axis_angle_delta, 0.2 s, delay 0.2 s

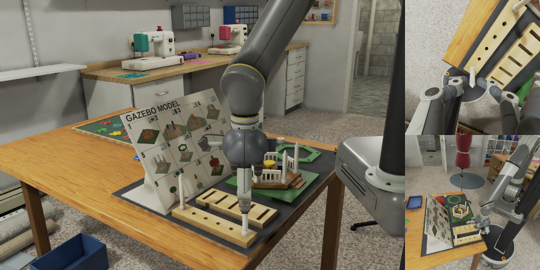R 129 380 122, -1 0 -100, 99 -15 -1, 17, tips 0 -21 176, 30 124 157, 0 19 178, -30 125 157. Base. Camera -574 468 527, 94 1 -33, -1 -100 -4

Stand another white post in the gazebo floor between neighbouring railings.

position: 0.0 0.0 0.0; rotation: -0.17 0.95 0.27 0.1; gripper: 0.0; thumb: 0.0 0.5 0.0; index: 0.0 -0.1 0.1; middle: 0.0 -0.6 -0.1; ring: 0.0 -0.1 0.1
base: 0.0 0.0 0.0
